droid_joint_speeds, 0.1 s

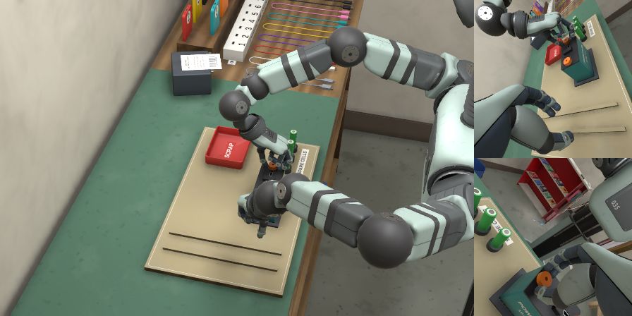R joints 116 -9 17 58 -34 -95 -131, 479 -46 964, 0 0 -100, -100 -10 0, 22, tips 13 21 104, 19 57 105, 6 55 105, -8 36 47. L joints 141 54 39 116 32 -18 -79, 471 198 1000, 0 0 -100, -58 82 0, 34, tips 13 -16 104, 20 -62 105, 5 -62 105, -8 -34 55. Torso joints 720. Base. Camera 265 1357 2236, 16 -73 -66, -97 -23 2

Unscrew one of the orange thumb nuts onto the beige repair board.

[0.24, 0.61, 0.31, 0.74, 0.56, 1.06, 1.01, 0.67, 0.000, 0.000, 0.000, 0.000, 0.000, 0.000, 0.001, 0.017, 0.000, 0.000, -0.010, 0.041, 0.00, 0.01, 0.00, 0.00, 0.00, 0.00, -0.01, 0.59, 0.000, 0.000, 0.000, 0.000, 0.000, 0.000, 0.000, 0.000, 0.000, 0.000, 0.000, 0.000, 0.000, 0.000, 0.000, 0.00]
